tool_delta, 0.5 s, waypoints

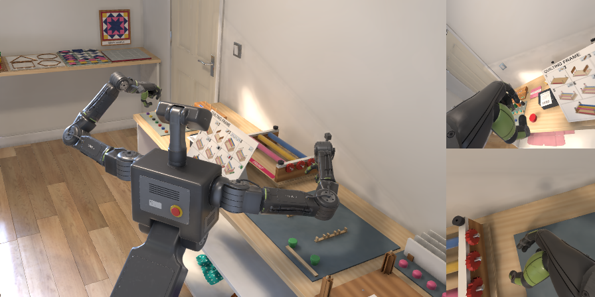R 454 957 1722, -44 71 55, 84 54 -3, 49, tips 15 15 124, 23 79 125, 7 79 125, -10 40 66, -22 39 60. L -271 721 1905, 27 91 32, -58 42 -70, 16, tips 17 -26 107, 17 -69 108, 6 -44 74, -10 -40 66, -22 -39 60. Base. Camera 1857, 3 44 90, 100 -6 0

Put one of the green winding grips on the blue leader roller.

R475571462449448484499t500500500i500500500m500500500r500501500l501500500 L500501499500500500501t500500500i500500500m500500500r500501500l501500500 B500501500
